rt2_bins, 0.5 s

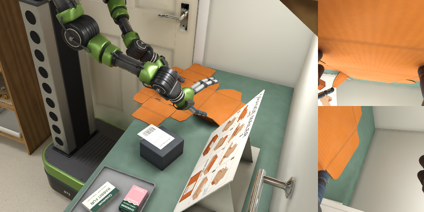R 681 -9 134, 49 82 -30, 2 33 94, 126, tips 0 -70 147, 12 74 147, -12 74 147. L 450 130 19, 72 -12 -68, 12 99 -6, 126, tips 0 76 145, 12 -74 147, -12 -74 147. Base. Camera 1040 -989 908, -40 67 -62, 85 52 2

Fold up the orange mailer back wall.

0 127 121 140 128 128 128 0 128 124 126 128 128 128 128 128 128 128 128 128 128 128 128 17 128 127 128 128 128 128 128 128 128 128 128 128
